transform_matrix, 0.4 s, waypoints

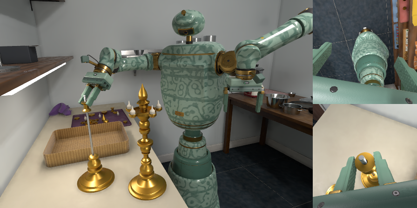R 669 -55 337, 69 12 -71, 17 -99 0, 31. L 257 365 284, -1 -1 -100, 57 -82 0, 110. Base. Camera 1003 593 523, -71 -64 -28, -66 75 -3
right matrix: 0.699 0.172 0.694 0.669 0.121 -0.985 0.123 -0.055 0.705 -0.002 -0.709 0.337; gripper: 0.031
left matrix: 0.819 0.573 -0.010 0.257 0.573 -0.819 -0.005 0.365 -0.012 -0.001 -1.000 0.284; gripper: 0.110
base: 0.000 0.000 0.000

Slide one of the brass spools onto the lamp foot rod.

right matrix: 0.698 0.172 0.695 0.669 0.120 -0.985 0.123 -0.055 0.706 -0.003 -0.709 0.217; gripper: 0.000
left matrix: 0.819 0.573 -0.010 0.256 0.573 -0.820 -0.005 0.365 -0.011 -0.002 -1.000 0.284
